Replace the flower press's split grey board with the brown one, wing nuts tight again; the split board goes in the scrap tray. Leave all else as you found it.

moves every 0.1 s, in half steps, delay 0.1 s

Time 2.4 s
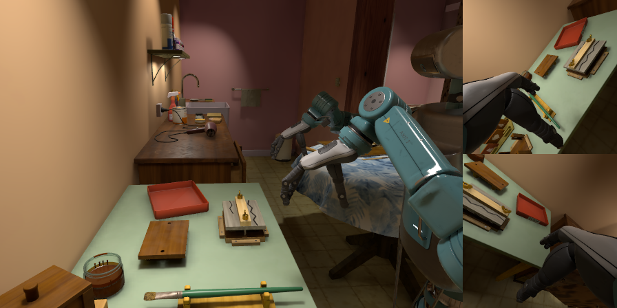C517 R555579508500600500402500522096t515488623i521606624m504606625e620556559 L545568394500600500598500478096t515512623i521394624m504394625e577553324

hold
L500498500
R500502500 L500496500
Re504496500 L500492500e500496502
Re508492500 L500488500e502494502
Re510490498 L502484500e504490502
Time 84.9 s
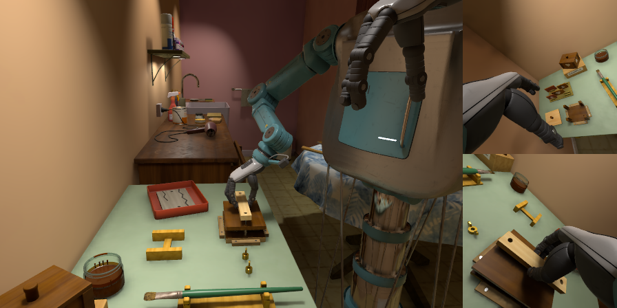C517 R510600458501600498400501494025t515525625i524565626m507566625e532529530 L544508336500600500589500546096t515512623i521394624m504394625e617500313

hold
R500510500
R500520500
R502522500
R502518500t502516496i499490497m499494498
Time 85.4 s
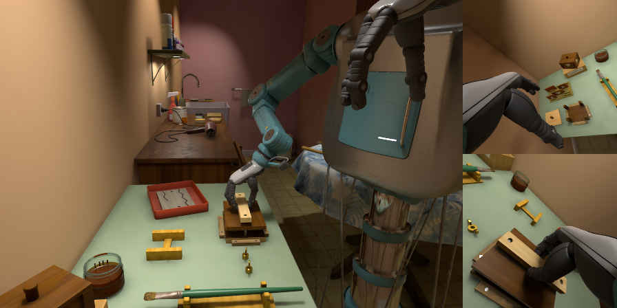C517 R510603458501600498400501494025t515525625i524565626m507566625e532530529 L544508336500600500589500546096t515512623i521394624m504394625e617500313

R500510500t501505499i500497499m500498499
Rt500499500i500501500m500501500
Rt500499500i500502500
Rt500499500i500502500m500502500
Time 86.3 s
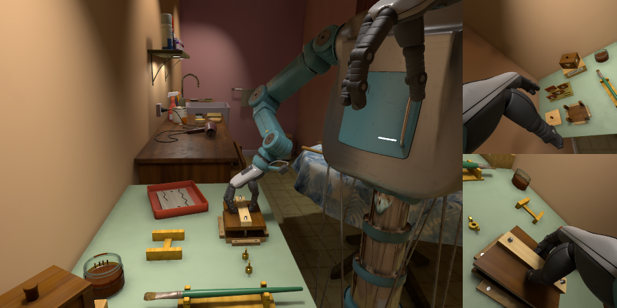C517 R510605458501600498400501494042t515518624i523576625m507574625e533531529 L544508336500600500589500546096t515512623i521394624m504394625e617500313

Ri501500500
Ri500497500
hold
hold
R500476500
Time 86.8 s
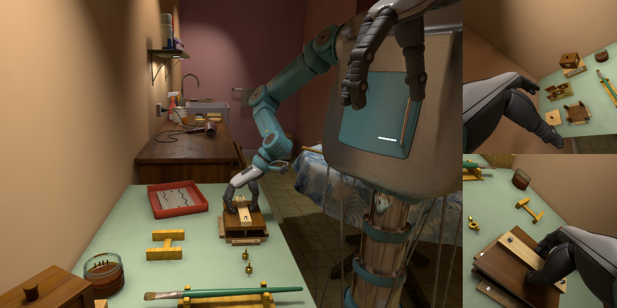C517 R510605458501600498400501494042t515518625i524575625m507575625e533531529 L544508336500600500589500546096t515512623i521394624m504394625e617500313

R500452496
R501442474
R501448448t500504499i500498500m500497500e478506459
R502466420502502500500t500506499i500496500m500495500
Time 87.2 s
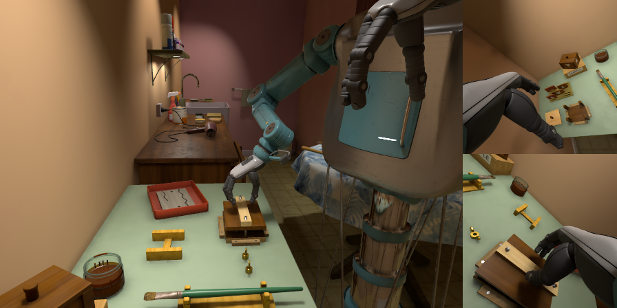C517 R511594453501600498400501494041t515519625i523575625m507575625e530530527 L544508337500600500589500546096t515512623i521394624m504394625e617500313

R501484402t500505500
R503498394502502502500t500504500i500496500m500495500
R503506394t500503500i500496500e497532392
R503528406t500501500i501500500m500499500e503526402
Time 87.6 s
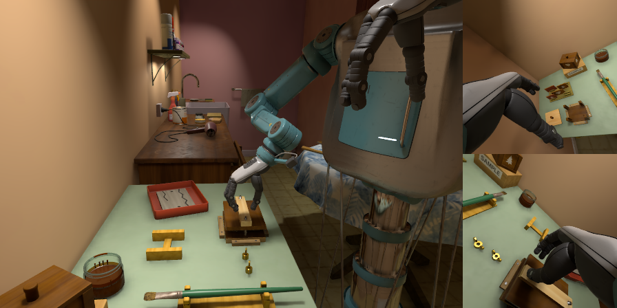C517 R511593428500600499400500496029t515525624i524569625m507568625e528538505 L544508336500600500589500546096t515512623i521394624m504394625e617500313

R502554422500502500500t500507499i500497500m500497499
R502568452t499500500i500501500m500499500
R501568482t500507499i499496500m500496499
R500548498t500498500i500499500m500501500
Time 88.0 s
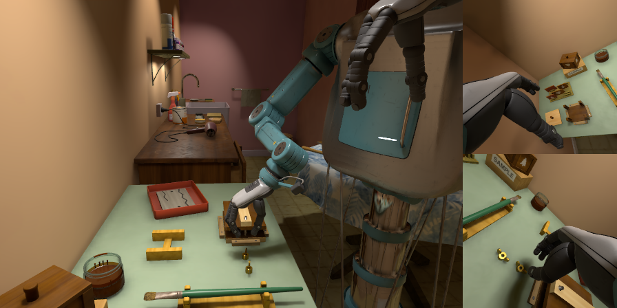C517 R511605419500600500400500497025t515528624i524568625m507566625e532543493 L544508336500600500589500546096t515512623i521394624m504394625e617500313

R500524502t501504499i500498499m500498499
R500508500500500502500t500497501i501500500m500502501
hold
Ri500501501
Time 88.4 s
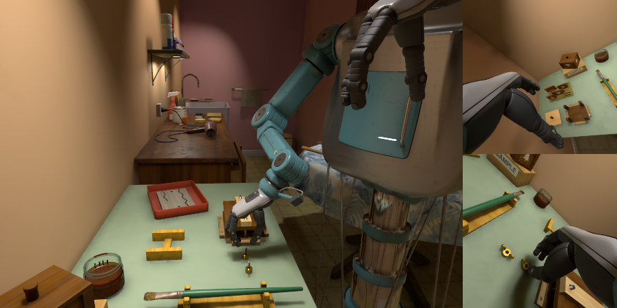C517 R511609419500600500400500497024t515527624i524567625m507567625e533544492 L544508336500600500589500546096t515512623i521394624m504394625e617500313

hold
R500502500
R500518500
R500536498
R500544498e507506490
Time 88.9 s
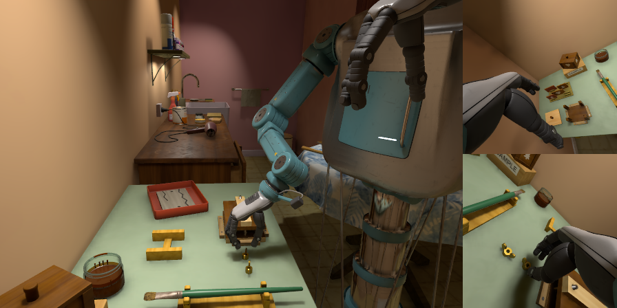C517 R511614419500600500400500497026t515526625i524568626m507567625e534545491 L544508337500600500589500546096t515512623i521394624m504394625e617500313

R500542500
R498526502
R500510500
hold
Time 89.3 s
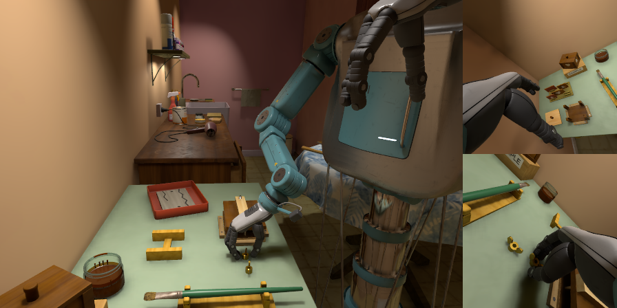C517 R511618419500600500400500497026t515526625i524568626m507567625e535546490 L544508337500600500589500546096t515512623i521394624m504394625e617500313

Rt500504500i500497500m500497500
Rt500506500i500494500m500495500
Rm500495500
Rt501506500i500494500m500495500
Rt501506500i500494500m500495500
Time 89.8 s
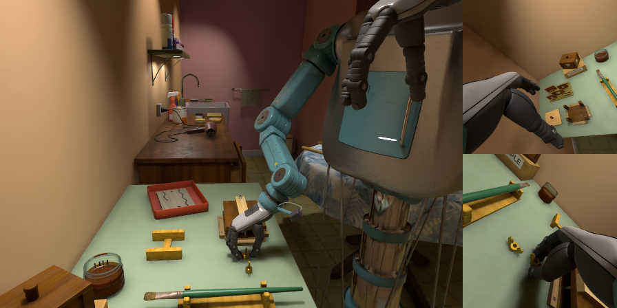C517 R511618419500600500400500496018t514530625i524562626m507563625e535546490 L545508337500600500589500546096t515512623i521394624m504394625e617500313

Rt501507500i500494500m500494500
Rt501507500i500494500m500494500
Rt500503499i500499500m500494500
Rt501507498i499497499m500498499
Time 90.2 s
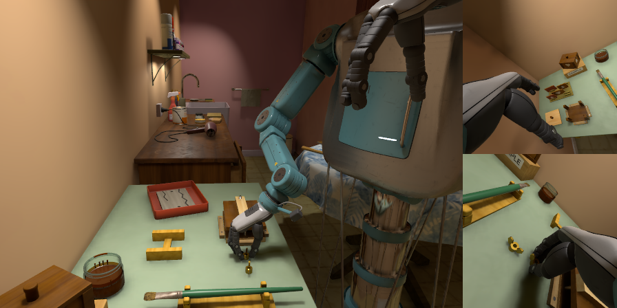C517 R511618419500600500400500496010t515532626i524557626m507557626e535545490 L545508337500600500589500546096t515512623i521394624m504394625e617500313

Rt501512496i499496498m499498498
Rt501516495i499494498m499497497
hold
Rt501513496m500495498
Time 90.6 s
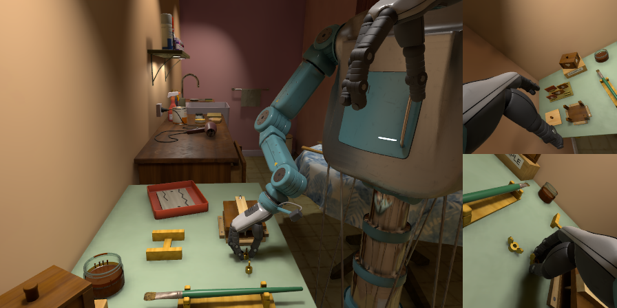C517 R511618419500600500400500496008t515534625i524557626m506557625e535546490 L544508337500600500589500546096t515512623i521394624m504394625e617500313

Rm500495498
R500502502
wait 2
R500494502
R500486502
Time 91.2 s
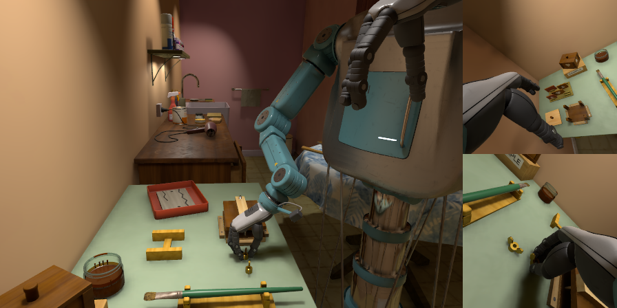C517 R511618419500600500400500497008t514534625i524557626m506557625e535546490 L544508336500600500589500546096t515512623i521394624m504394625e617500313

R500472500t502510497m500496498
R500458500t502509498i498494498
R500438500
R498420504e475478515
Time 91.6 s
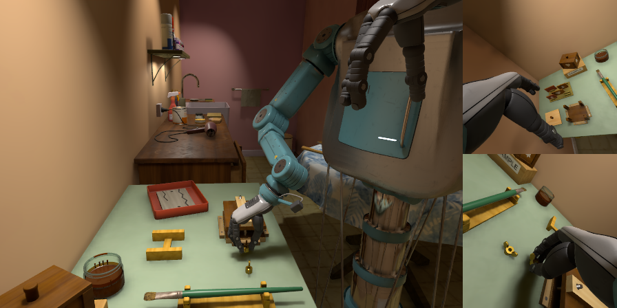C517 R511607420500600500400499497009t515534625i524557626m507557625e533544492 L544508336500600500589500546096t515512623i521394624m504394625e617500313

R499412522t501510497e471474529
R502420544t501511497e474474547
R505450570t501512496i499493497
R506480586m500495498
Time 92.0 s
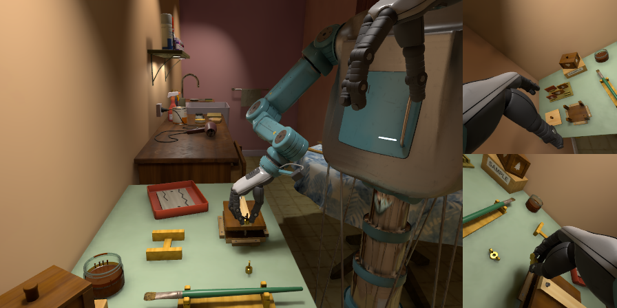C517 R511593428499600500400499496008t515534625i524557626m507557625e528539502 L544508336500600500589500546096t515512623i521394624m504394625e617500313

R504508580t501512496
R503522558
R501524530
R500520510
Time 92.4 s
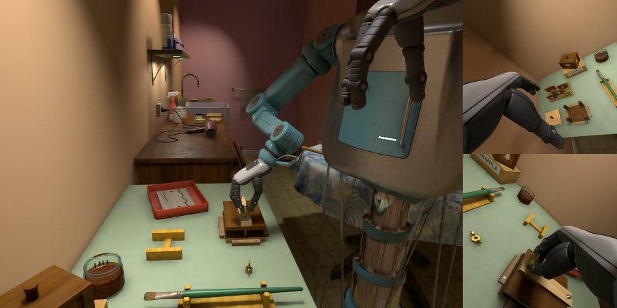C517 R512596441499600500400499497008t515534625i524557625m507557625e530537514 L544508337500600500589500546096t515512623i521394624m504394625e617500313

R500512502
hold
hold
R502504496
R502506494
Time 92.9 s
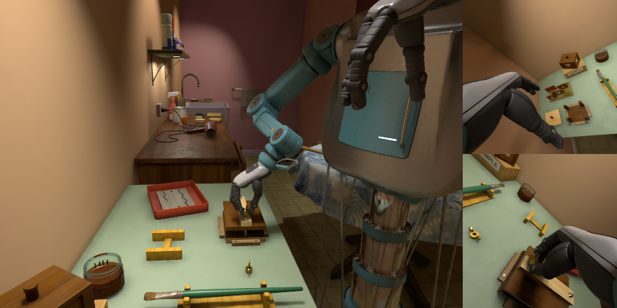C517 R512597441500600500400500497008t515534625i524557625m507557625e530537514 L544508337500600500589500546096t515512623i521394624m504394625e617500313

hold
R500504500
R500504500
R500506500
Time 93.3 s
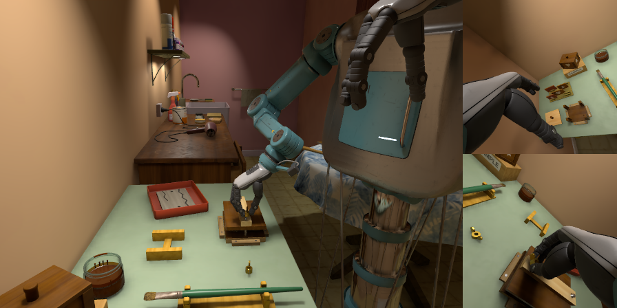C517 R513599441500600500400500497008t515534625i524557625m507557625e531538513 L544508337500600500589500546096t515512623i521394624m504394625e617500313

R500506500
R500508500
R500508500
hold
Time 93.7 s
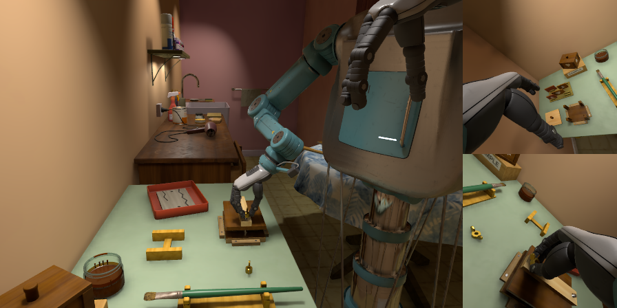C517 R512599440499600500400499497008t514533625i524556625m507557625e531538513 L545508337500600500589500546096t515512623i521394624m504394625e617500313

hold
R500500500
R500494500
R500490500
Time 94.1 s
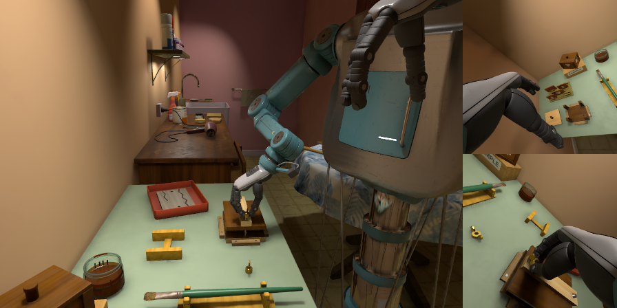C517 R513599440500600500400500497008t514534625i524556625m507557625e531538513 L544508336500600500589500546096t515512623i521394624m504394625e617500313

R500488500
R500492500
Rt503513497
hold
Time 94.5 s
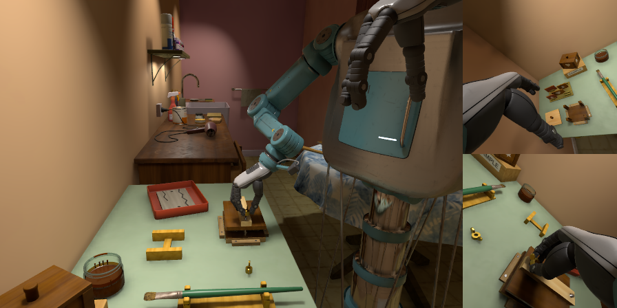C517 R513597440500600500400500497008t514534625i524556625m507557625e530538514 L544508336500600500589500546096t515512623i521394624m504394625e617500313

hold
R498502502498500500500e494494502
R498506502496500498500
R498506502
